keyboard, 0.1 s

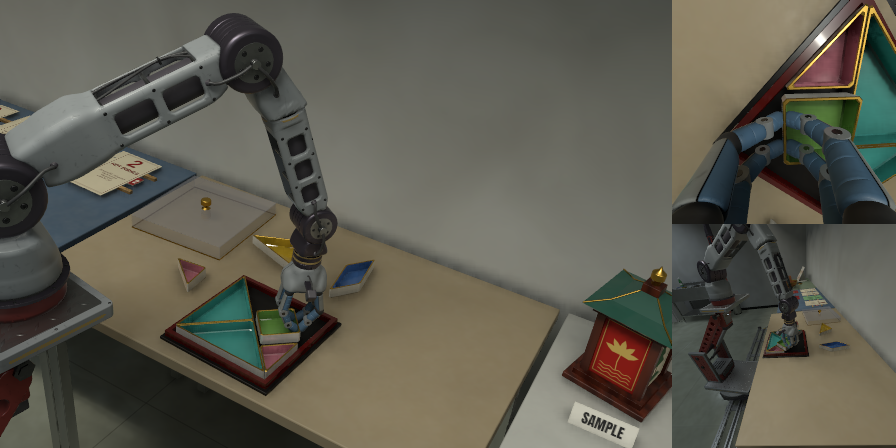R 4 971 1233, -7 100 -1, -97 -7 -22, 0, tips 18 -6 145, 18 7 146, -18 7 146, -18 -6 146. Base. Camera 1027, 5 51 86, 100 -9 0

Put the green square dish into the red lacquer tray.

> f5 s1
